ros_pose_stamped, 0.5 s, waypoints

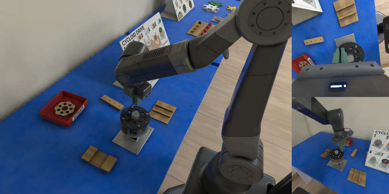R 464 -74 159, 0 -15 -99, -97 25 -4, 4. Base. Camera 219 444 736, 27 -67 -69, -89 -45 9
pose: {position: {x: 0.4636, y: -0.0736, z: 0.1590}, orientation: {x: 0.611, y: -0.788, z: 0.059, w: 0.046}}
gripper: {position: 0.0044}
base: {forward: 0.0000, left: 0.0000, turn_left: 0.000}

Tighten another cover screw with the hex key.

pose: {position: {x: 0.4654, y: -0.0735, z: 0.1594}, orientation: {x: 0.667, y: -0.741, z: 0.050, w: 0.054}}
gripper: {position: 0.0191}
base: {forward: -0.0009, left: 0.0003, turn_left: 0.000}
